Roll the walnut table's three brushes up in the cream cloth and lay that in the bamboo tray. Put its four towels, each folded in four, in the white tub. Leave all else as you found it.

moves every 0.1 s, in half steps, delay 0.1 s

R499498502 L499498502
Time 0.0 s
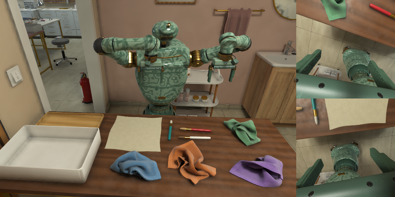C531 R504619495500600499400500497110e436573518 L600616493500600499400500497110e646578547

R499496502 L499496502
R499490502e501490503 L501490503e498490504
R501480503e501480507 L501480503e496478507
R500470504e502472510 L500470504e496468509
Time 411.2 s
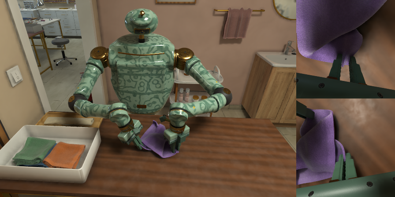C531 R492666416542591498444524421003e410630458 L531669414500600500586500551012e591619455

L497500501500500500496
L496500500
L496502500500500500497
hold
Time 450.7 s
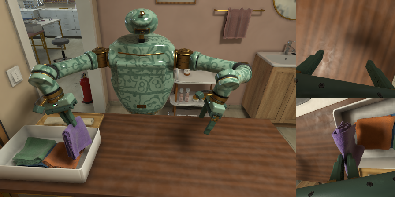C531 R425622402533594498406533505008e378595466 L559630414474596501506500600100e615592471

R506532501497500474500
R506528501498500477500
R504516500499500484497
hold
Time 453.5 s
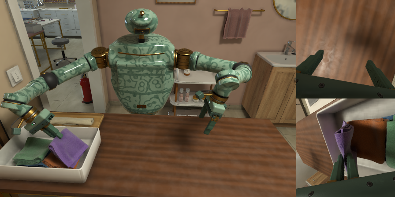C531 R408638402561580497421561504008e371607476 L559630414474596501506500600100e615592471

hold
hold
R474512503
R449528504499500502500
R444542506
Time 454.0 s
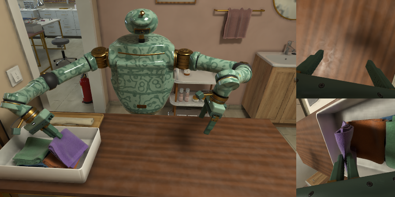C531 R404640403560580497420560504008e371607476 L559630414474596501506500600100e615592471

R453548506500500504500
R464552505
R476552504
R486534502
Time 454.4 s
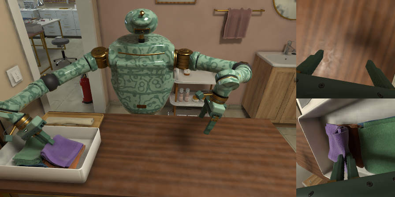C531 R395650403559581497419559504008e371611477 L559630414474596501506500600100e615592471

hold
hold
hold
hold
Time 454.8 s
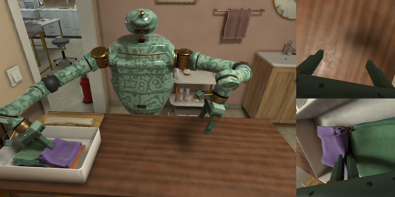C531 R394653403559581497419559504008e371612477 L559630414474596501506500600100e615592471

R497496501500500500512
R493490501500500500522
R488482501
R483474503500500500504
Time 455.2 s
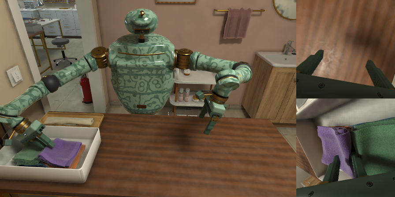C531 R393652403559581497419559504030e371611477 L559630414474596501506500600100e615592471

R474464503
R471456506499500502509
R483454507501500512500
R497458510502500523508
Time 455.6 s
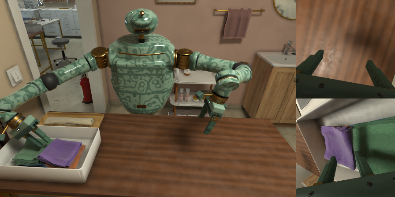C531 R388644404558582497418558504043e370606477 L559630414474596501506500600100e615592471

R505462512502500528500
R507462512502500528509
R507460512502500528500
R507460512502500528517
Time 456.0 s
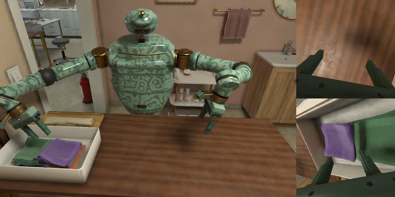C531 R389636406540592497408540505060e367600479 L559630414474596501506500600100e615592471

R513460520506498529500
R519462525507498530516
R522462527507498530500
R522462527507498530517
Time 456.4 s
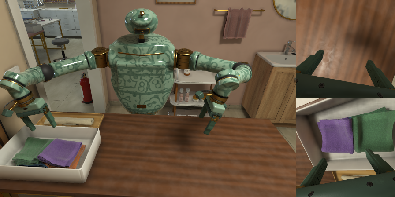C531 R392628410518598500402518505093e367594478 L559630414474596501506500600100e615592471

R522462529508500533500
R521464526507500530500
R512476517505500518500
hold
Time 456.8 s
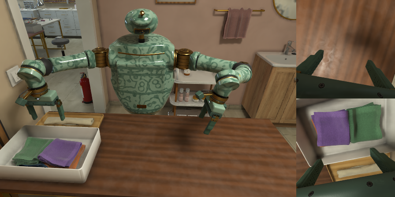C531 R396620416496600504400496505110e369586476 L559630414474596501506500600100e615591471

hold
hold
R493516523489498499500
R482534545477498497500
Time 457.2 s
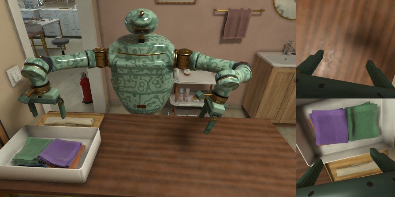C531 R396620416495600504400495505110e367587479 L559630414474596501506500600100e615591471

R474542556470500497500
R475540555472500497500
R478540554472500497500
R481536548475500497500
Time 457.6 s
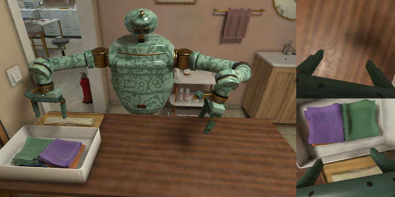C531 R390629427497599484400498505110e356594500 L559630414474596501506500600100e615592471

R487520531483500498500
R496506513
hold
hold
